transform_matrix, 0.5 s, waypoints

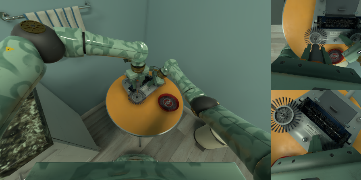R 611 -106 811, 3 51 -86, 99 12 11, 0. L 507 -11 929, 1 1 -100, 51 -86 0, 32. Base. Head 0 52. Camera 152 0 1334, 62 0 -79, 0 -100 0
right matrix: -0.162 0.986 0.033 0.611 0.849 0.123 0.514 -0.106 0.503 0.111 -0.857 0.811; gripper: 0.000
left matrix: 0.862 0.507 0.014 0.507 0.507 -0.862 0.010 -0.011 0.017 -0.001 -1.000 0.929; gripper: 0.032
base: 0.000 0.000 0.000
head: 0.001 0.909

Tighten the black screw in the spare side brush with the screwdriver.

right matrix: -0.162 0.986 0.031 0.610 0.852 0.124 0.508 -0.106 0.498 0.108 -0.861 0.804
left matrix: 0.990 -0.139 0.017 0.508 -0.139 -0.990 -0.002 -0.014 0.017 -0.001 -1.000 0.925; gripper: 0.000
